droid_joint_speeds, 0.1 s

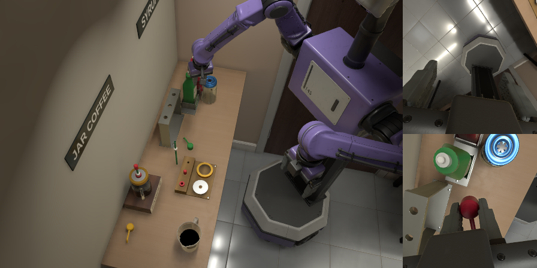R joints 148 -8 -25 120 24 -37 82, 407 -404 234, -4 -20 -98, -98 20 0, 27. L joints 156 51 44 117 96 102 -164, 409 224 410, 0 0 -100, 0 -100 0, 94. Torso joints 821. Base. Camera 872 484 1280, -27 -50 -82, -89 46 1

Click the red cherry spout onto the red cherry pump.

[0.46, 0.44, -0.20, -0.03, -0.57, -0.05, -1.09, 0.82, 0.00, 0.00, 0.00, 0.00, 0.00, 0.00, 0.00, 0.00, 0.000, 0.000, 0.000, 0.00]
